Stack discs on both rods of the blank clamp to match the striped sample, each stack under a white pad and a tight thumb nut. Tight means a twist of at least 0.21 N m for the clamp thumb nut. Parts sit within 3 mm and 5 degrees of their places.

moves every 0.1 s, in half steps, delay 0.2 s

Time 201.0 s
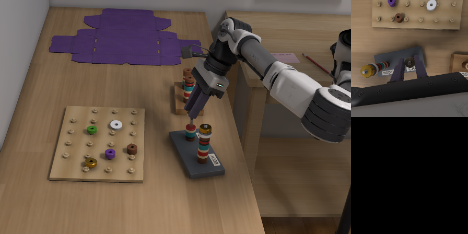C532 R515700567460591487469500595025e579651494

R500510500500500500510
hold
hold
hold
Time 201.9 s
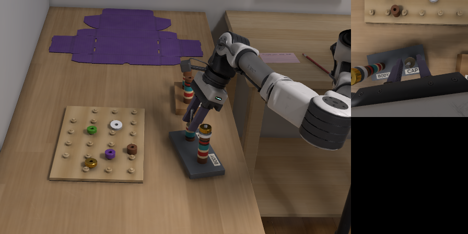C532 R515707567460591487469500595035e579655494

R500418498
R496402498500498500500
R484402491500488500500
R470418487500478500500
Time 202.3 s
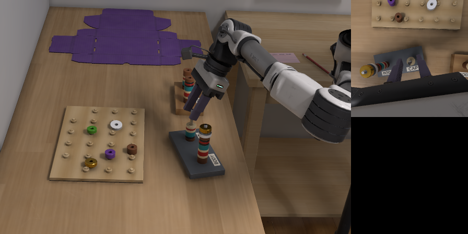C532 R515696567460591487469500595035e580651494

R457452480500468500500
R449480478500462500500
R447500476500460500500
R447506476498460500500
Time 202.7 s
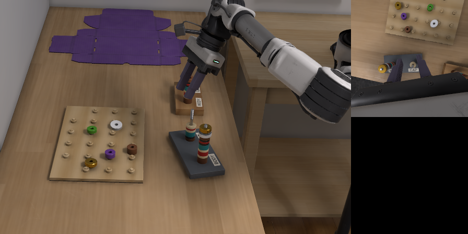C532 R508682564463591480450500587035e576640500

R449512476498460500500
R447516476498460500500
R449522476500460500500
R449530476500460502500
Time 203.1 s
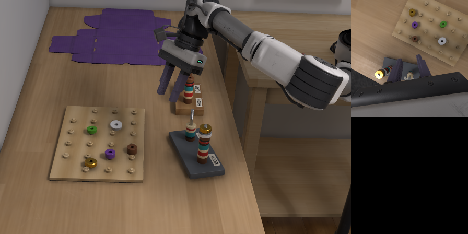C532 R498684559471591469428501570035e569638505

R449542478500460502500e457522527
R449552478500460500500
R453572480500462500500
R457582480498466500500
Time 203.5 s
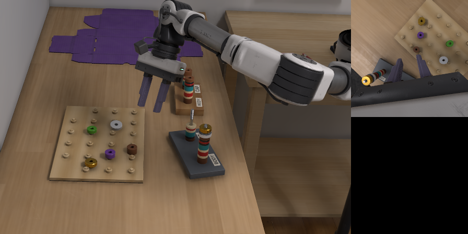C532 R489690555479591464414500550035e563640509

R468578487498476500500
R480560493500484502500
R492532498
hold
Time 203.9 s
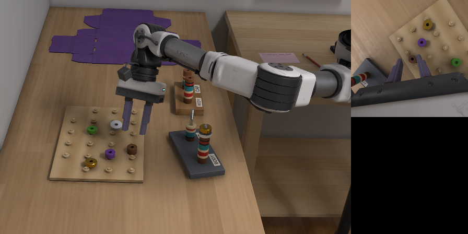C532 R480706551488591459405501530035e554649514

R500500500
hold
hold
R500512500
R500524500
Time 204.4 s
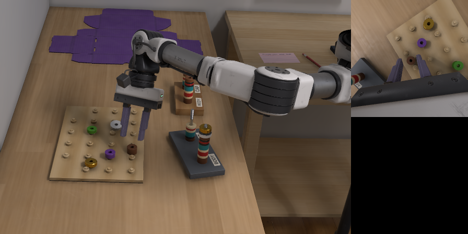C532 R480708551487591459404500529035e554649514

R500540500500500498500
R500544500
R500538500
R500526500
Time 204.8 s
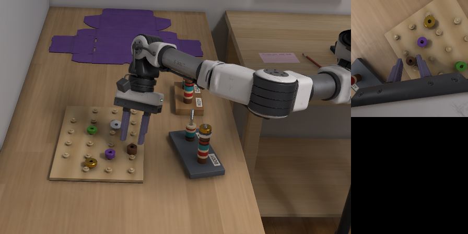C532 R480712551488591460404500529035e553651514

R500514500
hold
R500500500
R500498500500500500483
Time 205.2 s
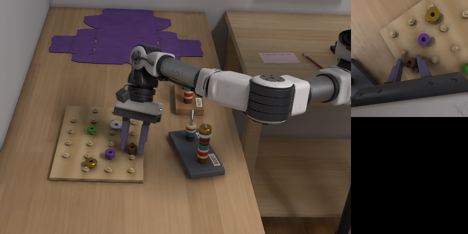C532 R480718551488591459404501529035e553654514

hold
hold
hold
hold
hold
